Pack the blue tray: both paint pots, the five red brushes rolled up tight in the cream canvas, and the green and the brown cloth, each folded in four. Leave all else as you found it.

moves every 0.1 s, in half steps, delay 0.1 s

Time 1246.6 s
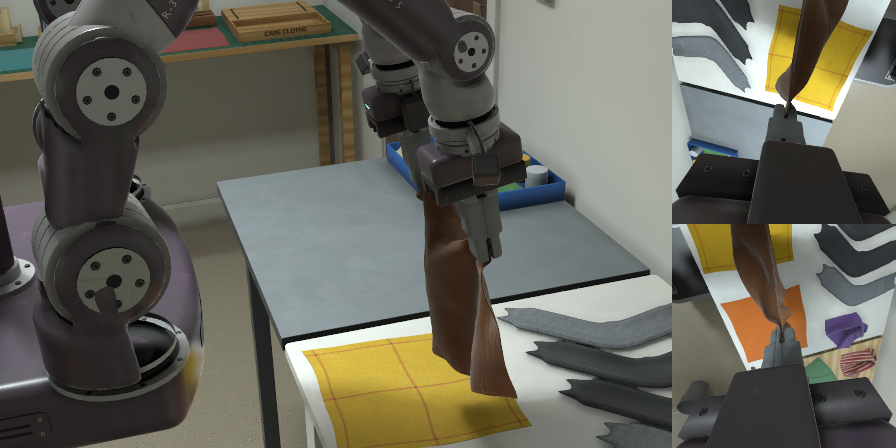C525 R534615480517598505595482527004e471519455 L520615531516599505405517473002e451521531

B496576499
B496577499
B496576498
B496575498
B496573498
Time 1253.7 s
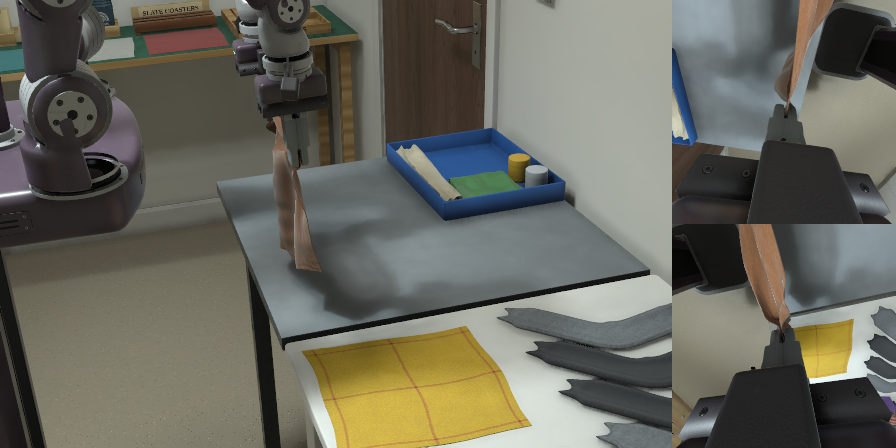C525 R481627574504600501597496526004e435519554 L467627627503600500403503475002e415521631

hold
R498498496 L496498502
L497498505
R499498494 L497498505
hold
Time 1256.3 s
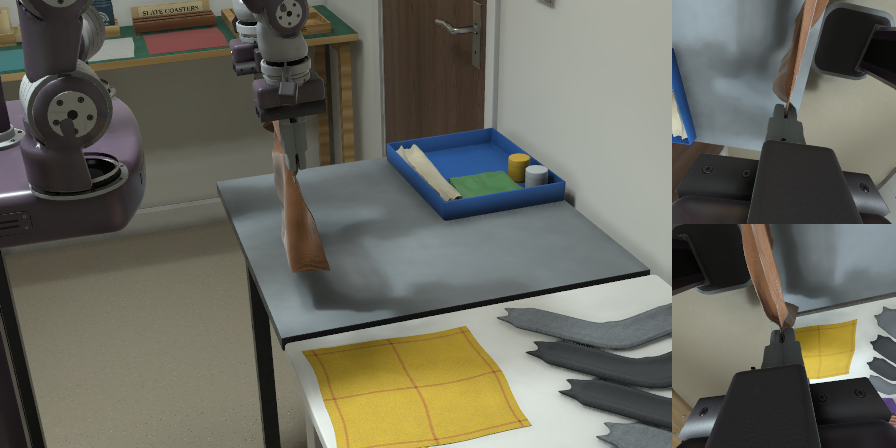C525 R480629573503600501597497526004e436519554 L465627627503600501403503474002e414521631

R482514498499500502500 L483494496
R483516496 L483494496
R485516497499500502500 L484496495499500502500
R485516497 L484496495
R483516496499500502500 L483496496501500503500
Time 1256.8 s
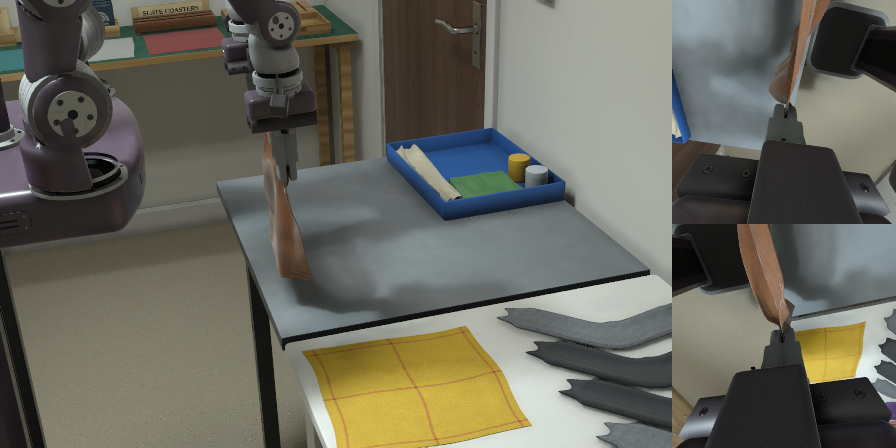C525 R476633573501600501597498526004e437520555 L462626626502600500404502474002e411520631

R483514496 L483494496
R485514497499500502500 L484494495
R487512498 L486496496499500502500
R489510498 L489498498
R492506497 L493496500
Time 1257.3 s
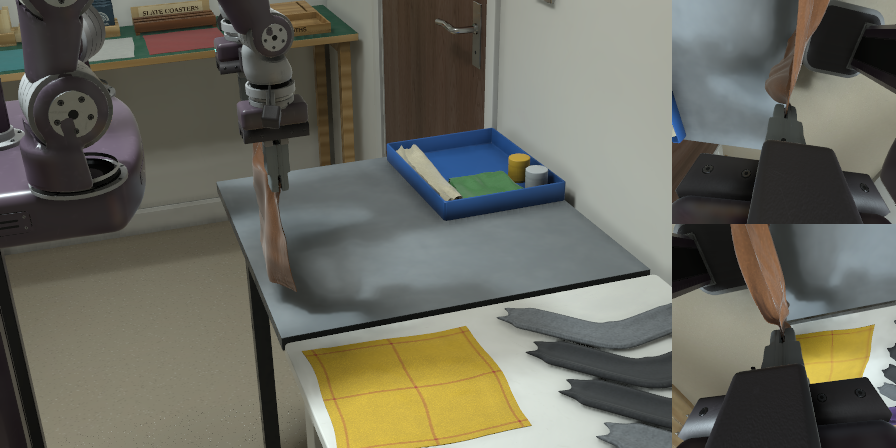C525 R473637573500600501597499526004e437521556 L459626625500600500404500474002e410519630

hold
hold
hold
hold
hold
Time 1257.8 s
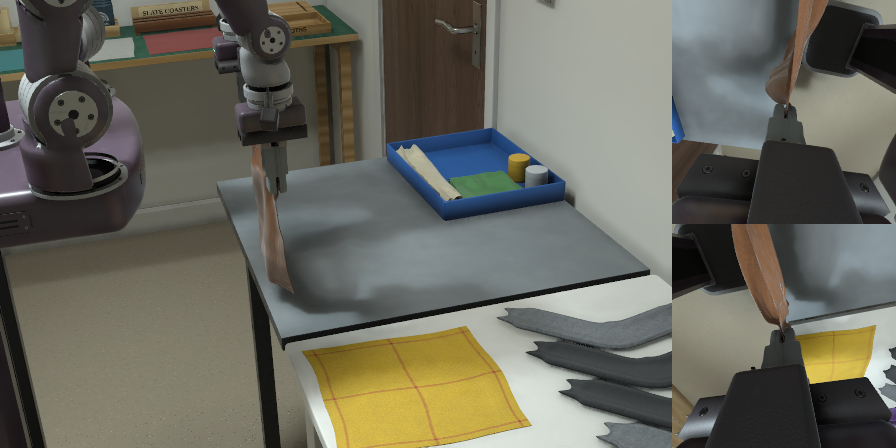C525 R473637573500600501597499526004e437521556 L458626625500600500404500474002e409519630

hold
hold
hold
hold
hold
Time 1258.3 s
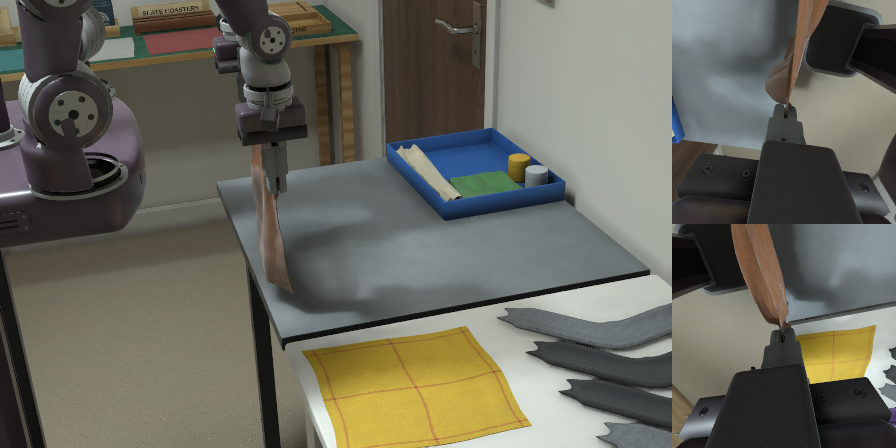C525 R473637573500600501597499526004e437521556 L458626625500600500404500474002e409519630

hold
hold
hold
hold
hold
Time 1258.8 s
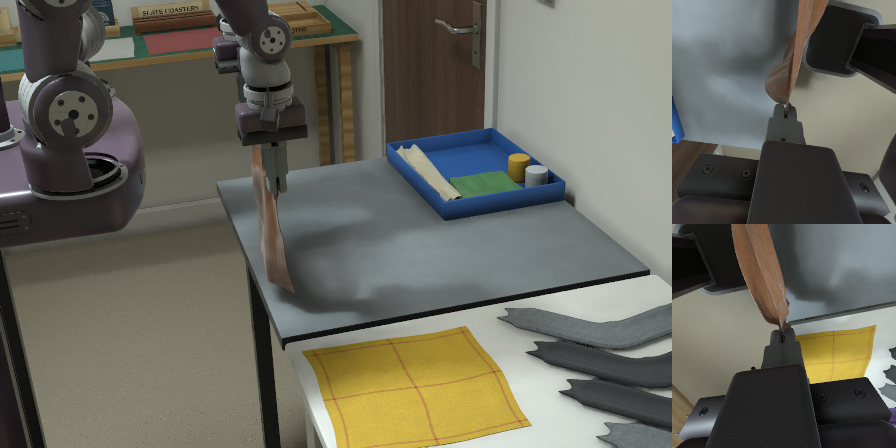C525 R473637573500600501597499526004e437521556 L458626625500600500404500474002e409519630

hold
R498504499 L500502500
R503508499 L504506501
R506514502497500501500 L509512501
R509520504 L511518502
R513524506 L515522503
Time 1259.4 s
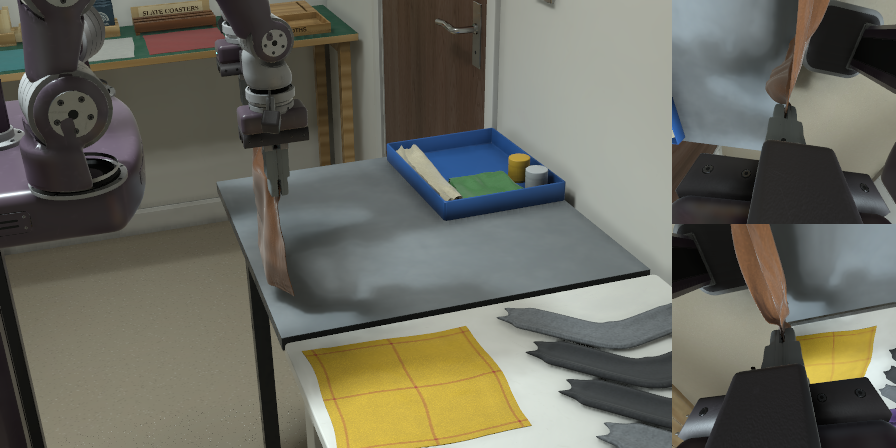C525 R474639573500600500597500526004e440523558 L460628625500600500404500474002e413521630

R516526505 L519524503
R518524505 L521524504
R520522506500502500500 L523522505
R522520507 L526518507
R522518507 L527516506
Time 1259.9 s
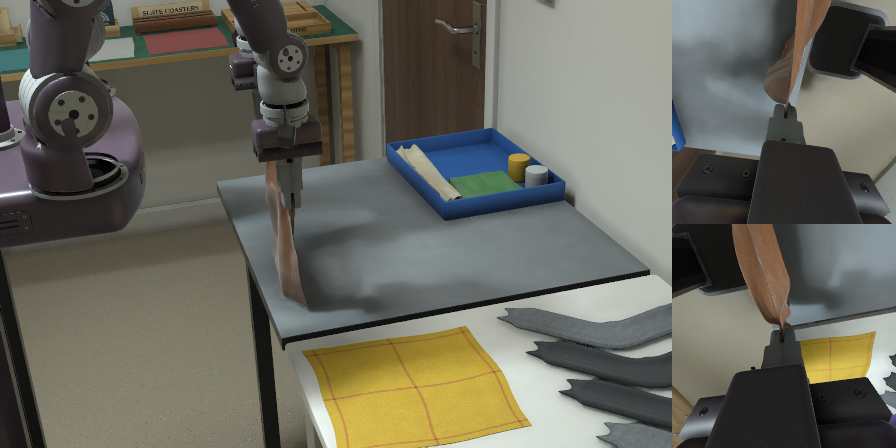C525 R479646575499600500597501525004e448528561 L465634626500600500404500474002e421525630

R523516505498500499500 L526516507
R521516504 L526518507
R521518504 L526518507
R520520506499500502500 L524520506500500500500
R520520506 L523522505
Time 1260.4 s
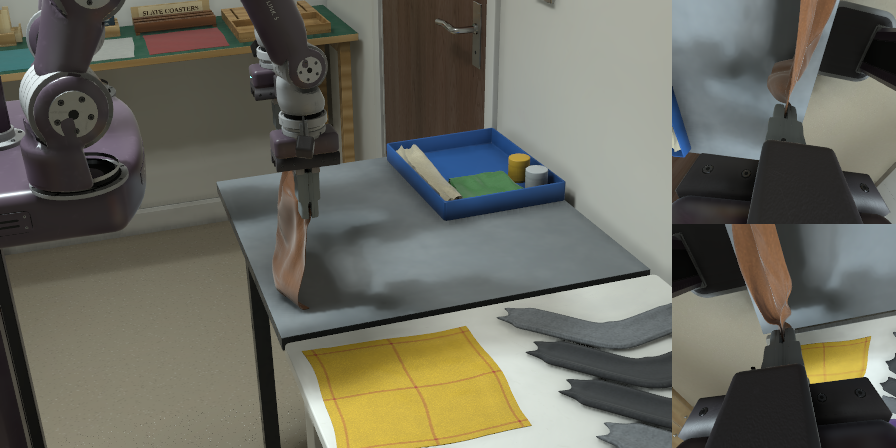C525 R485651576499600499597501525004e454533563 L473639628500600500404500474002e428530630

R518522505499500502500 L522522507
R519522503499500502500 L522522507500500500500
R518522505499500504500 L522522507
R518522505 L523524505
R518522505499500502500 L523524505499500502500
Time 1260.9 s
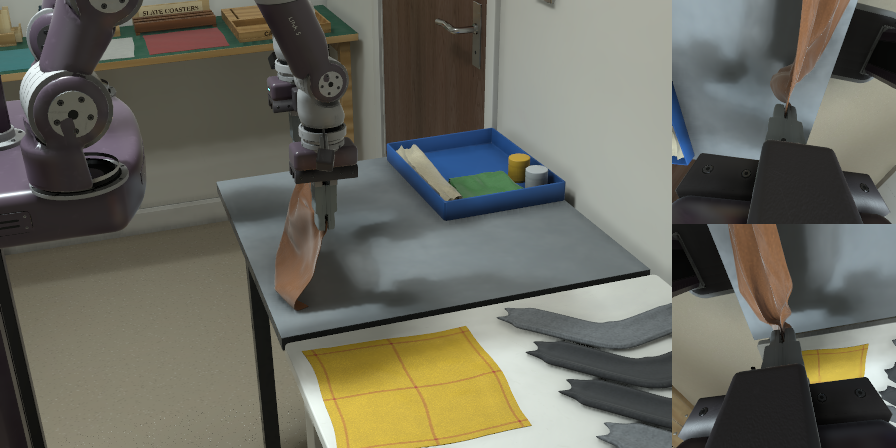C525 R490657578496600498597505525004e460540565 L479646630499600500403499474002e436536631

R518522505499500502500 L522522507
R518522505499500502500 L522522507
R518522505499500502500 L522522507
R518522505499500502500 L522522507500500500500
R518522505499500502500 L522522507
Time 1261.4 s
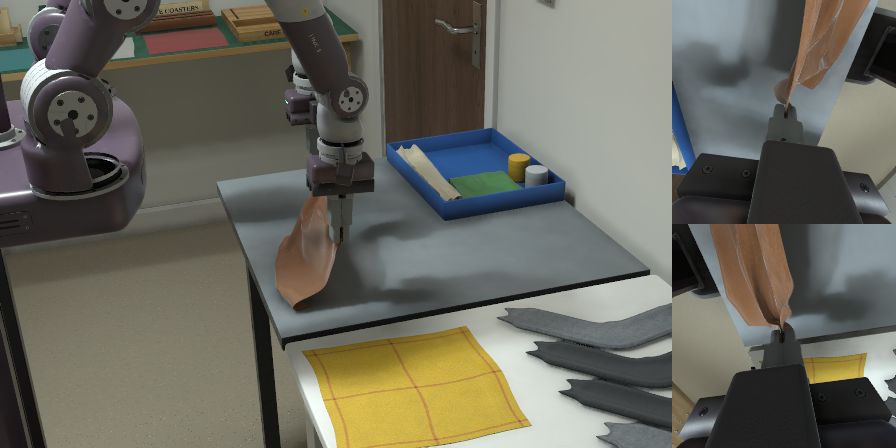C525 R496663579494600498597507525004e466547567 L486652631497600499403497474002e442542632

R518522505499500502500 L523524505
R518520505499500502500 L523524505500500500500
R518520505 L522522507
R518520505 L522522507
R517520504500500500500 L522522507
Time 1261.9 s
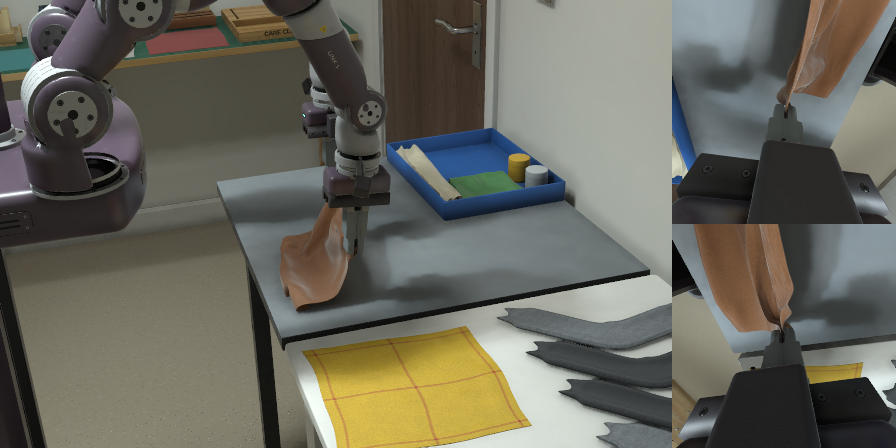C525 R501669581491600497596509525004e470554569 L492659633497600499404496474002e448550633

R517518504 L524522506
R518518505 L524522506
R518518505 L522524507
R518518505 L522524507
R517518504 L523522505
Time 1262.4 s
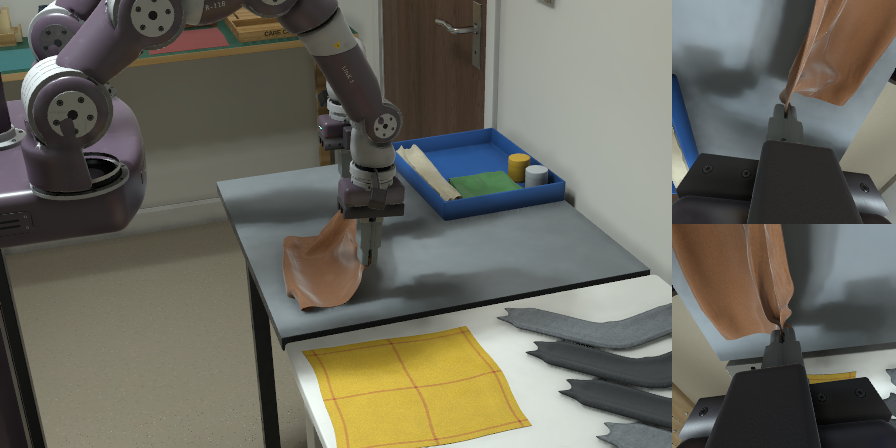C525 R506674582491600497596509525004e474560569 L498666635497600499403496474002e453558634

R517518504 L523522505
R517518504 L522522507
R518518505 L522522507
R518518505 L522522507
R517518504 L523524505
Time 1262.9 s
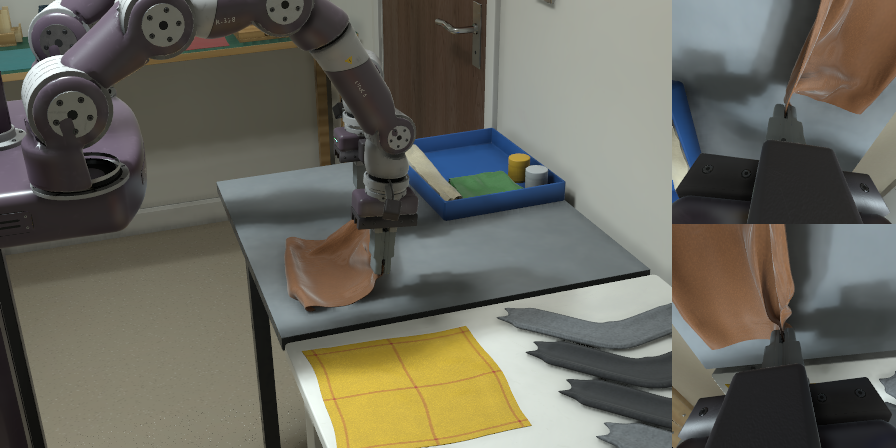C525 R511680583491600497596509525004e477567570 L505672636496600499404496474002e457566635

R517518504 L523522505
R518516505 L522522507
R517514506 L523522508
R516512505 L522522507
R517512504 L524522506
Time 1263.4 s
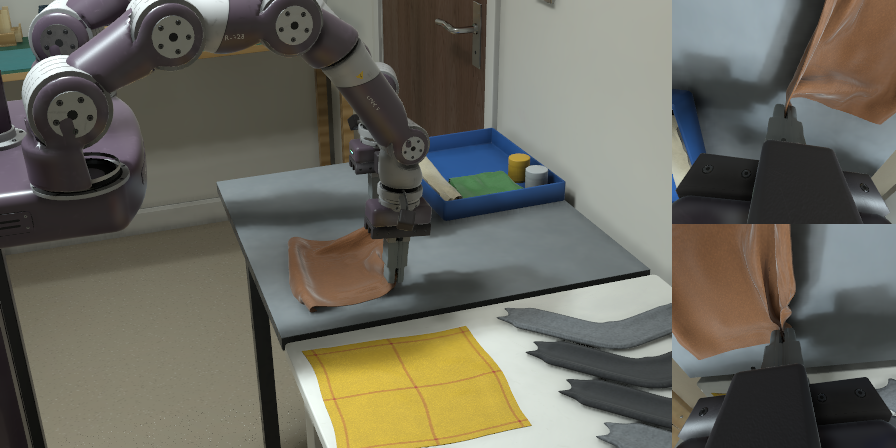C525 R516685584491600497596509525004e479574571 L511678638497600499403496474002e461576636

R518508505 L524522506
R518506505 L524522506
R518504505 L522520507
R514504504 L520518506
R514502504 L518516505
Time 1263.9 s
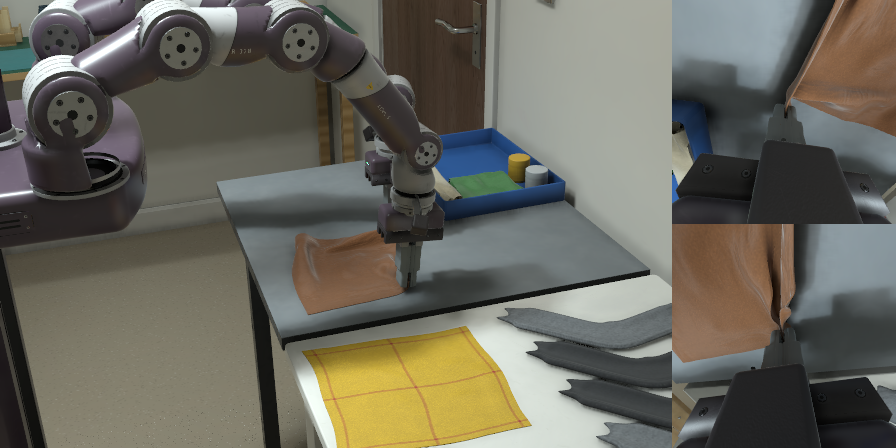C525 R521687586491600497596509525004e481579571 L518684640497600499404496474002e463588637

R509502504 L512512503
R504500501 L506508502
R500500500 L502502501
hold
hold
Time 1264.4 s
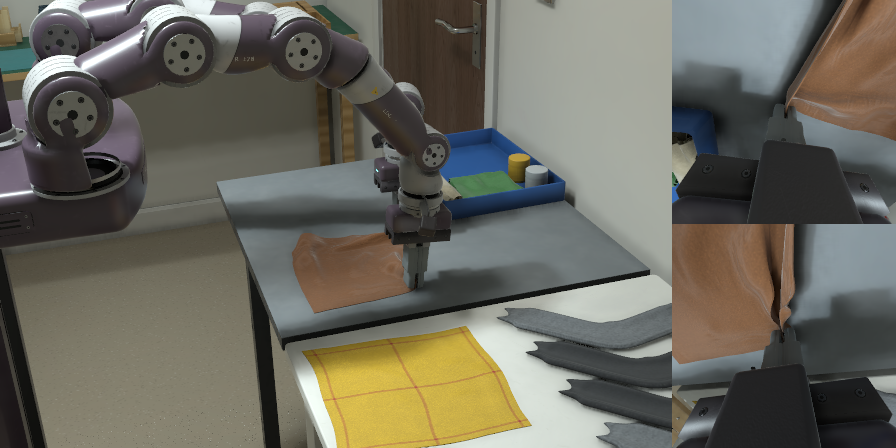C525 R523688586492600497596509525004e481581571 L521687641497600499404497474002e463593637

hold
hold
R500496500500500500510 L498498499500500500510
R502496501502498501512 L502498501501500498514
R504496501 L503498502
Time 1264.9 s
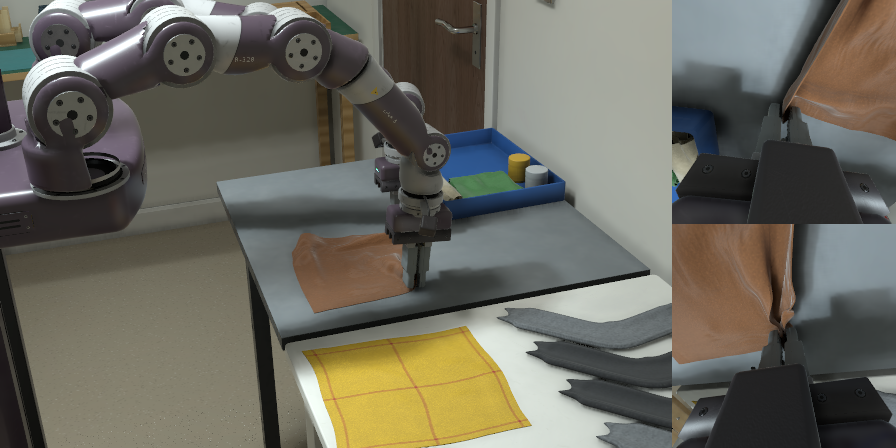C525 R524687586491600497596509526016e481581571 L521687641497600499403497474016e463594637

R506498502501500498510 L508496503501500496510
R511498502501500498500 L509496504
R512496503 L509496504501500496500
R512496503 L508498503
R512496503 L508498503501500496500
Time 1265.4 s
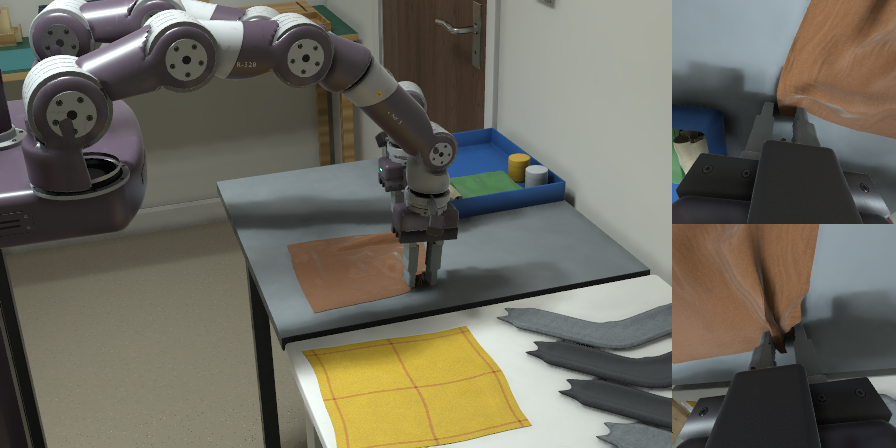C525 R527687587491600498596509526026e482584571 L524687642500600500403500474026e463596637

R513498502501500498500 L505498503
R513498502501500498503 L502498504502500497503
R513498502 L503496502502500497500
R513496502499500497500 L503496502
R513498502 L505496503499500497500
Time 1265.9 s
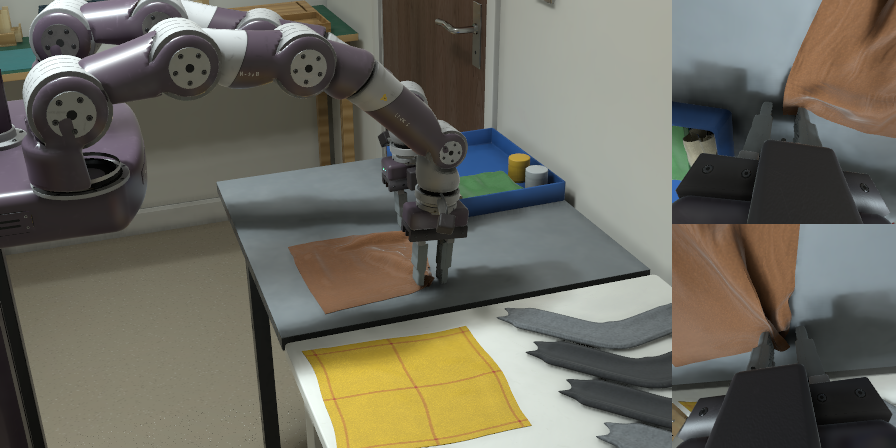C525 R531687587492600498596508526029e483587570 L526687643503600501403503474029e463596638

R512498503 L504498505501500496500
R514498504502500497500 L504498505
R513498502 L502496504
R513496502501500496500 L502496501501500498500
R513496502 L503496502501500496500
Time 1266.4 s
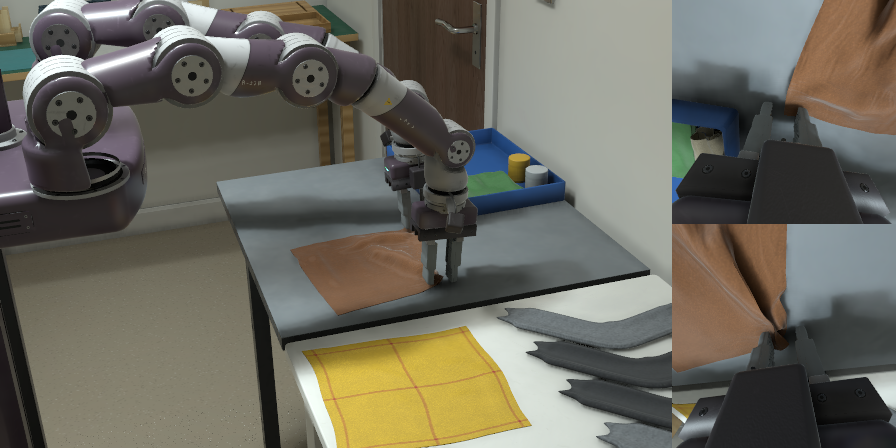C525 R535687588494600499596506526029e483591570 L528687644505600501404505474029e463597638

R512494503501500496500 L501494503
R508494503 L501492503
R506488502 L499490502501500498500
R502486501501500498500 L497488501
R500484500 L497484501
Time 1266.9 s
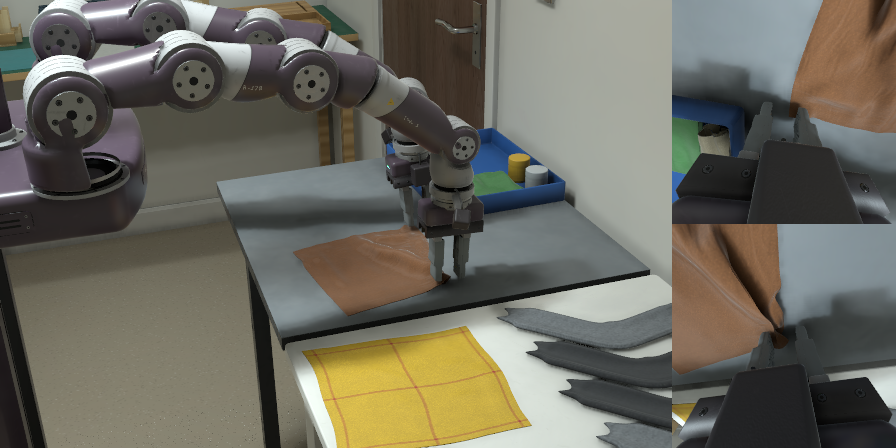C525 R538685589497600499596504526029e483591570 L529685644507600502404507474029e463595638

R498482499501500498500 L496482499
R498482499 L496482499
R497482501 L498482499
R496486499 L497484501
R498486499499500497500 L496486499
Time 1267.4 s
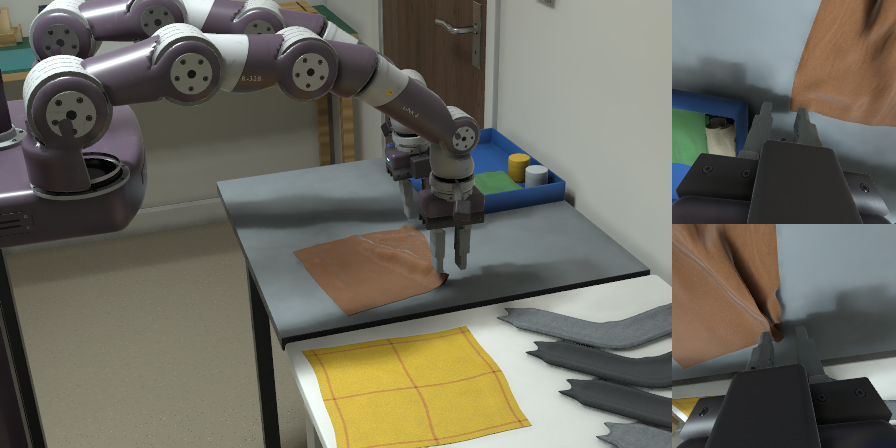C525 R538682589497600500597503526029e483587570 L529681644507600502404507474029e463591638

R498488499 L496488499
R497492501
L497496501
hold
hold
hold
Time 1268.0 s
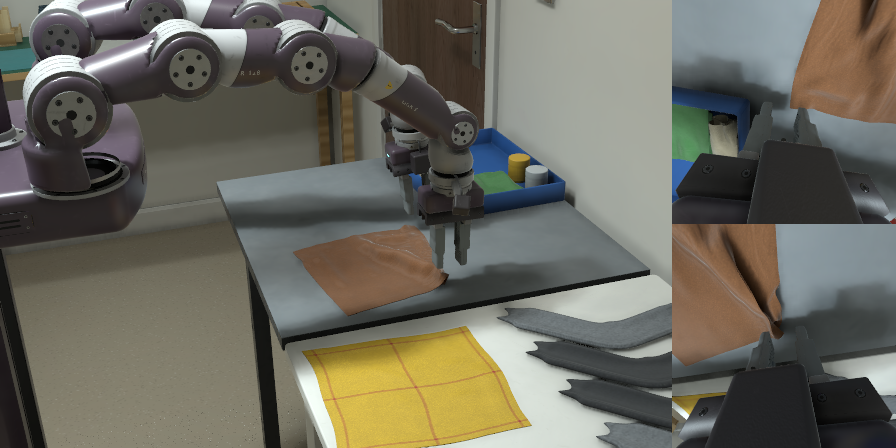C525 R538680589498600499597502526029e483585570 L529680644507600502404507474029e463590638

R496492499 L492492497
R494486498500498500500 L486486496499498502500
R491480496500496500500 L478480490499496502500
R483478494500494500500 L468478486499494504500
R475480491501492498500 L457480479499494504500
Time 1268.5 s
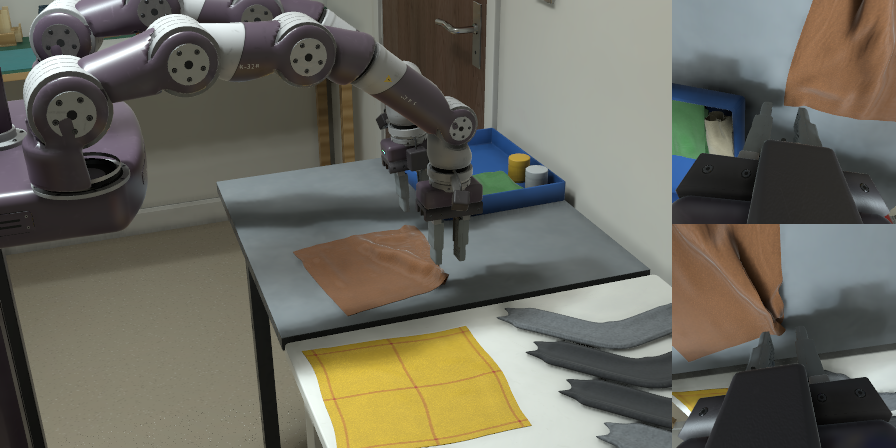C525 R537677588498600499596502528029e483580570 L525677642505600502404506472029e463583637

R469486489501492498503 L450486474499492504503
R464492489500492500500 L446490472498492503500
R466492490500492500500 L445492471498492503500
R466492490500492500500 L445492471499492504500
R466492490501492498500 L446492472499492504500
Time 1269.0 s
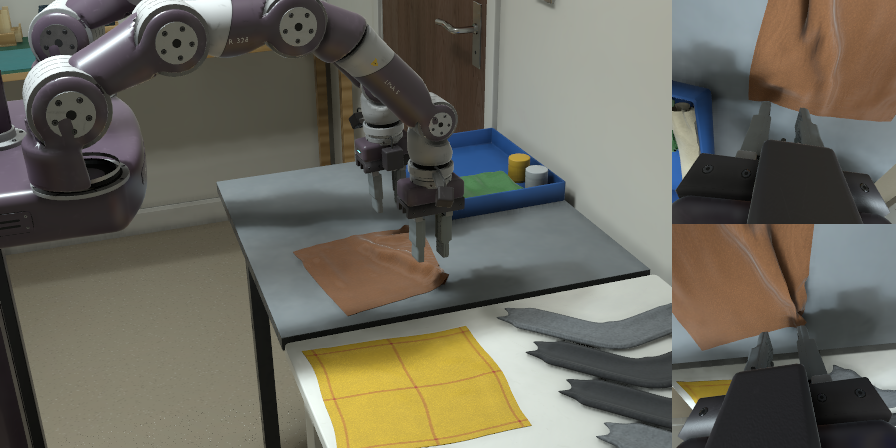C525 R529675586499600500593501536032e480570569 L512675635503600501406503465032e459570633

R469494489501494498500 L453492474498492503500
R472494491500494500500 L458494477498494503500
R480494494 L469496485
R486496496500496500500 L480496490499498502500
R494496498500498500500 L490498493499498502500
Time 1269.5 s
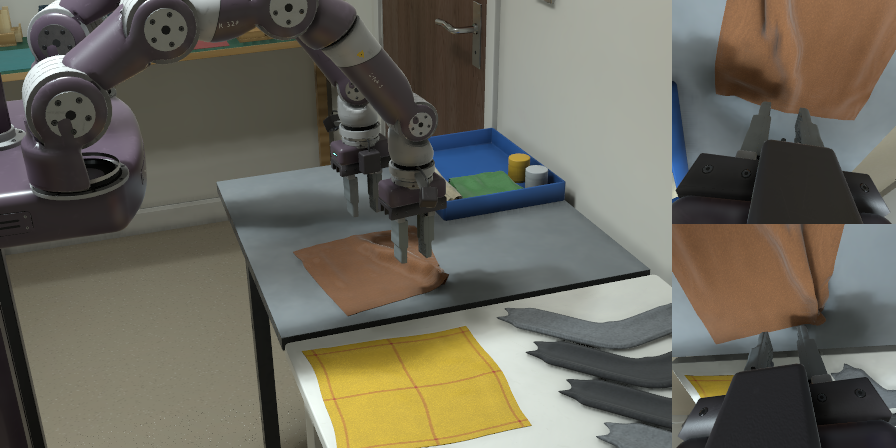C525 R523674584500600501592500540032e478565568 L503674630500600500408500461032e456564631

hold
hold
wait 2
R497502501 L497500501
R497508501 L497506501
R494514501 L496514502
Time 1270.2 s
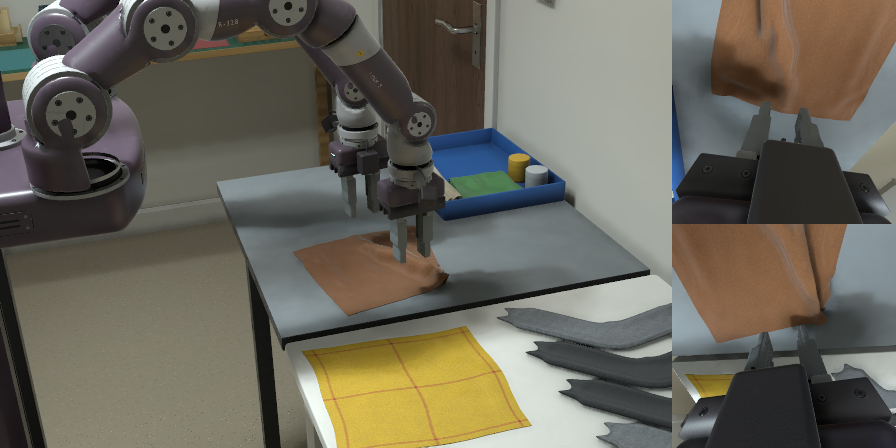C525 R523674584500600500592500540032e478566568 L503674630500600500408500460032e456565631

R494520501 L496520502
R493526503 L496526502
R493530503498500499500 L496530502
R494532501 L496532502
R494532501 L497532501
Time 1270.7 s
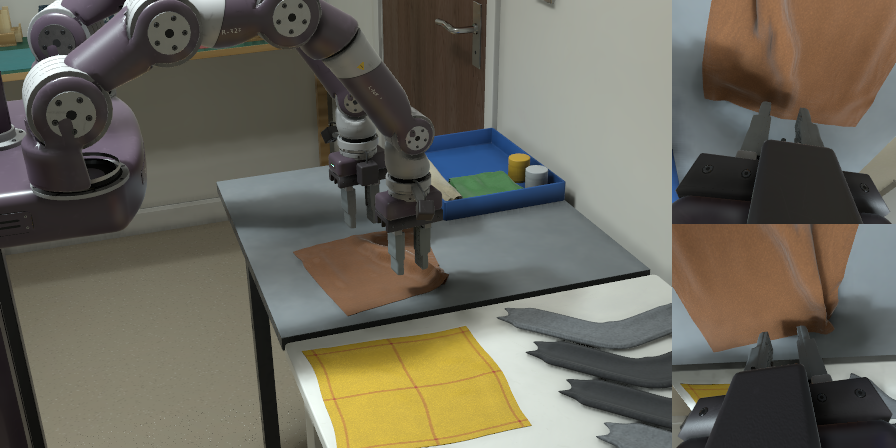C525 R522681584500600500592500540032e479571569 L502681630500600500408500460032e457570631

R494528501 L497528501
R496524499 L497524501
R498518499 L497518501
R498510499 L500510500
hold
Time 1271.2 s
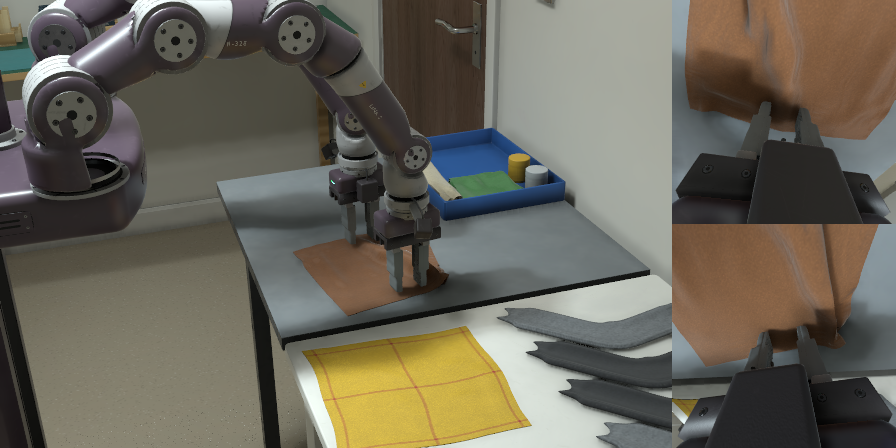C525 R521688584500600500592500540032e480576570 L502687630500600500408500460032e459575631

hold
R497498501 L497498501
hold
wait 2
R498500499
R498502499 L498502499
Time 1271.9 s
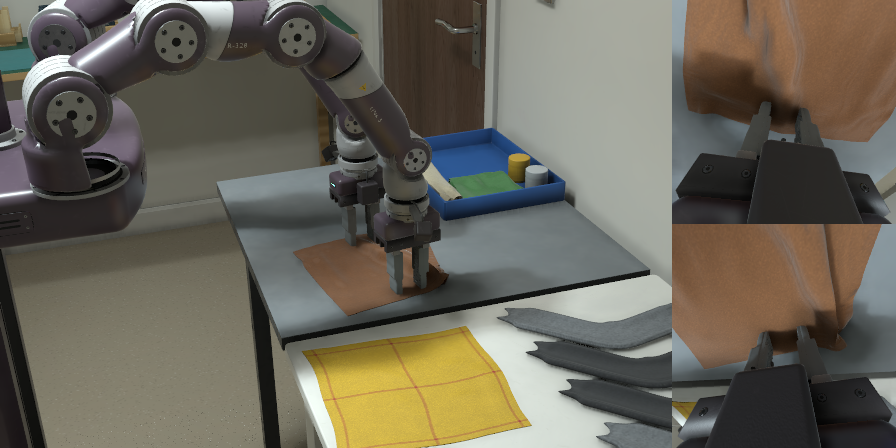C525 R521688584500600500592500540032e480576570 L502688630500600500408500460032e459575631

R498502499 L498504499
R499502502 L497504501
R497504501 L497504501
L497506501
hold
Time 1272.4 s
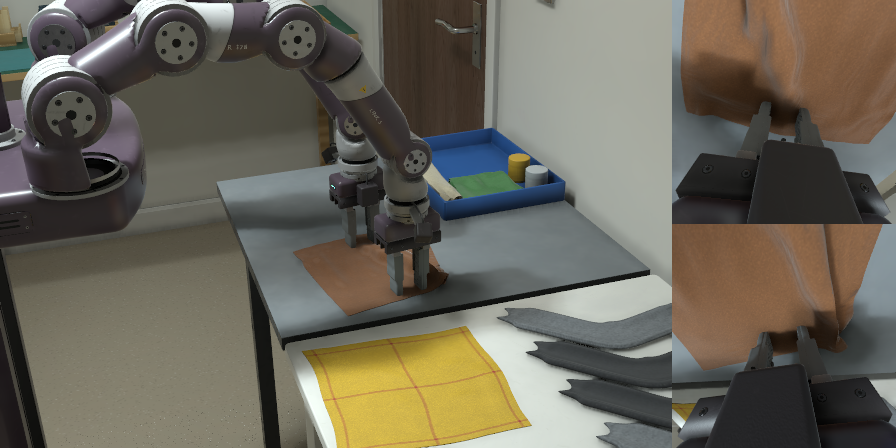C525 R521689584500600500592500540031e480577570 L502689630500600500408500460032e459576631

R498504499
hold
hold
R497506501
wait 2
R498504499500500500497 L497506501500500500497
R498504499500500500509 L497504501500500500509
hold
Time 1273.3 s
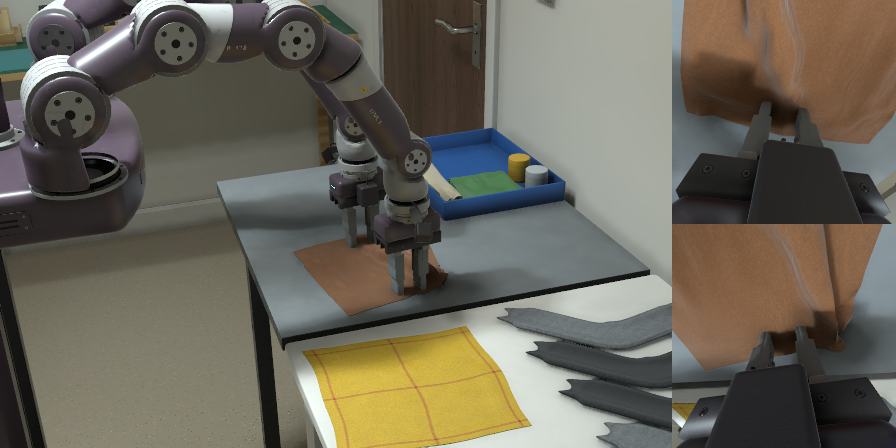C525 R521689584500600499592500540029e480577570 L502689630500600500408500460030e459576631

hold
R496504499500500500495 L498506499500500500495
L498504499
hold
hold
R497504501502500501495 L497504501500500500495
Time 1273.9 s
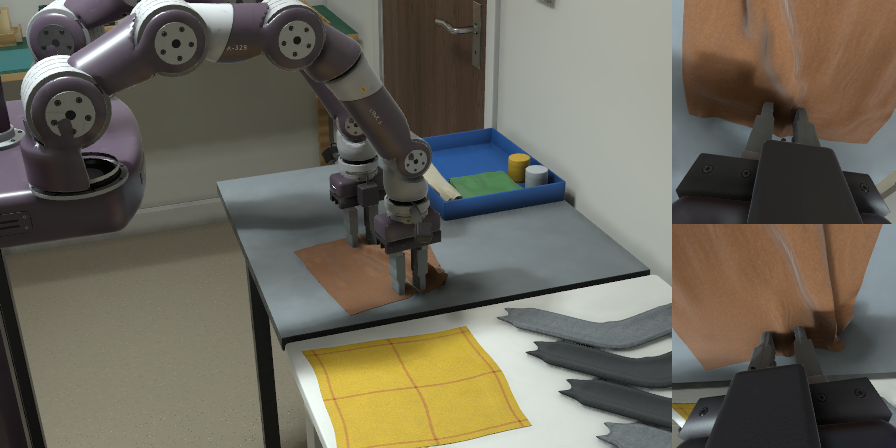C525 R521689584500600499592500540026e480577570 L502689630500600500408500460026e459577631

hold
R497504498500500500497 L497504501500500500497
hold
R496506499500500500497 L497506501500500500497
hold
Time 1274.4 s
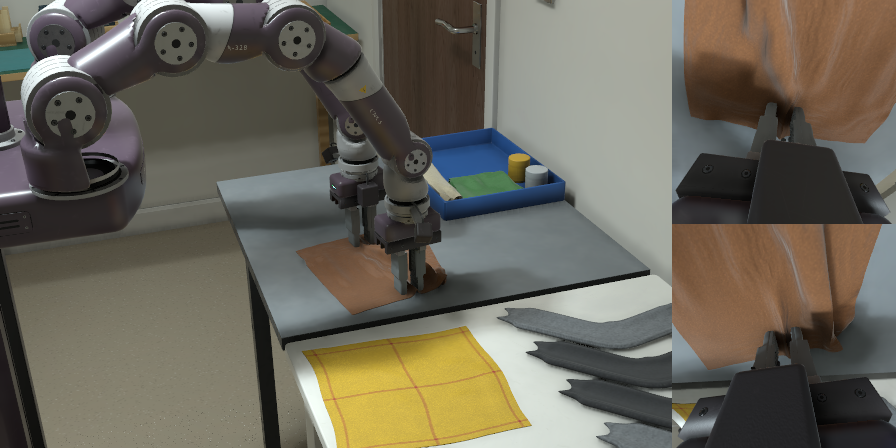C525 R521689584500600500592500540015e480577570 L502689630500600500408500460016e459577631

R497504501 L497504501500500500497
hold
R497504501500498500495 L497504501500500500497
hold
R496506499500500500497 L497506501500500500497
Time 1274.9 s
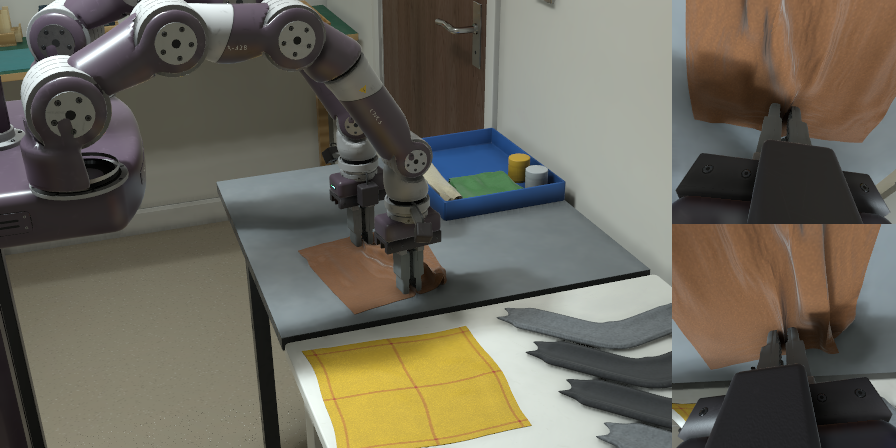C525 R521689585500600499592500540011e480577570 L502689630500600500408500460011e459576631

hold
R497504498502500501497 L497504501500500500497
hold
hold
R496506499
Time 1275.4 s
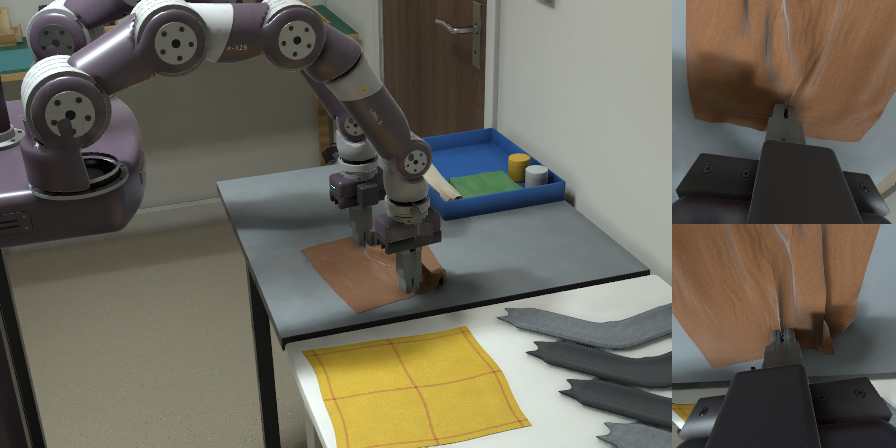C525 R521689585501600500592500540002e480577570 L502689630500600500408500460002e459576631

hold
R496504499
hold
L497506501
hold
L497504501
R496506499
hold
hold
R496504499
hold
hold
hold
R496506499
hold
R496504499
L497506501
hold
hold
R496506499 L497504501
hold
hold
R496504499
hold
hold
L497506501
R496506499
L497504501
hold
R496504499
hold
hold
hold
R496506499
hold
hold
R496504499 L497506501
hold
hold
R496506499 L497504501
hold
hold
R496504499
hold
L497506501
hold
R496506499 L497504501
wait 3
R496504499
hold
L497506501
hold
hold
R496500499 L497500501
R496494499 L497494501
R496482499 L498482499
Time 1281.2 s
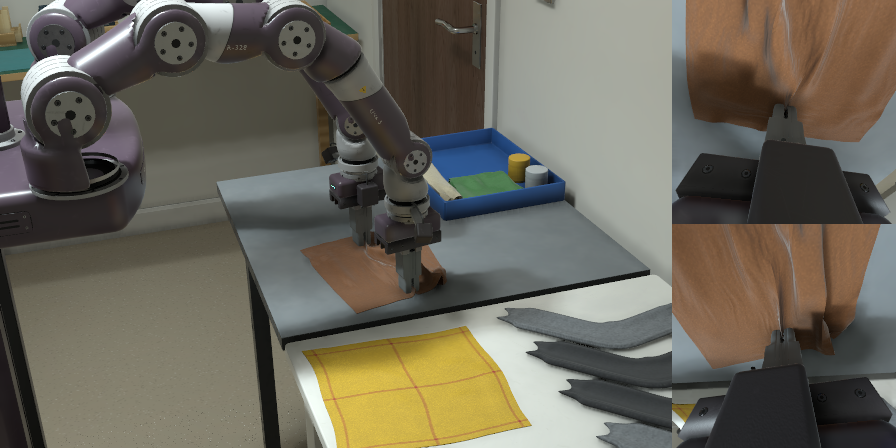C525 R521689585500600500592500540002e480576570 L502689630500600500408500460002e459576631

R496468499 L498468499
R494458498 L494458498
R492456497499500502500 L494454498
R492456497 L492454497
R492456497499500502500 L489454498499500502500
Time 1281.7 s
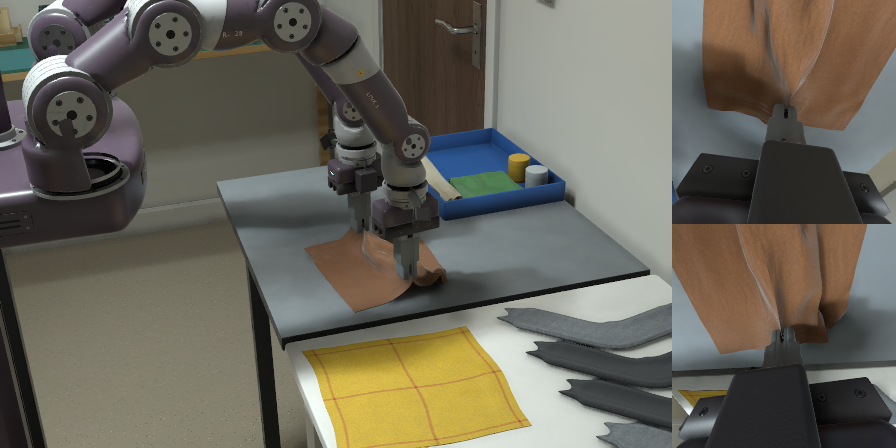C525 R520680584500600500592500540002e478568569 L501680630500600500408500460002e456567631

R488456497499500502500 L487456498
R484458499498500503500 L484460502499500502500
R478462505499504502500 L484464506501504503500
R474464507499506502500 L483466511501508503500
R467468510501508503500 L481468514499508502500
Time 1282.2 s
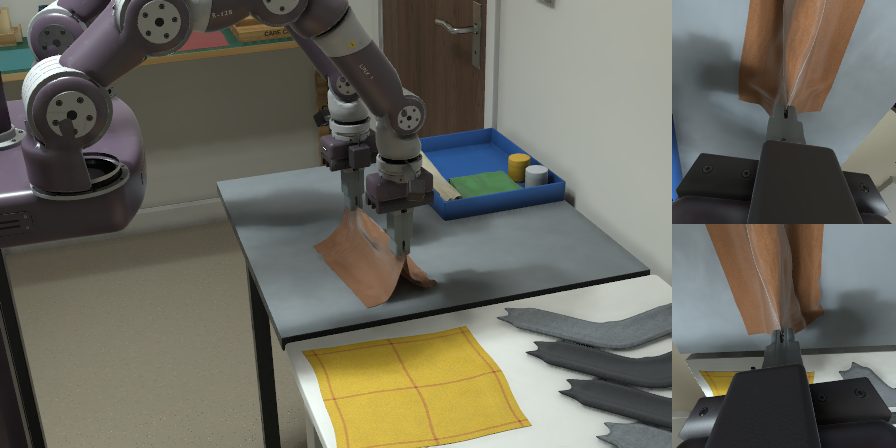C525 R517670584499600499592502538002e474558569 L498669630499600500408499462002e453558631

R464472512501510503500 L479470517499508502500
R464472512499510502500 L476472518499510502500
R464472512499510502500 L476472518499510502500
R462474511499510502500 L476474515502510501500
R461476508499508502500 L472476513502508501500
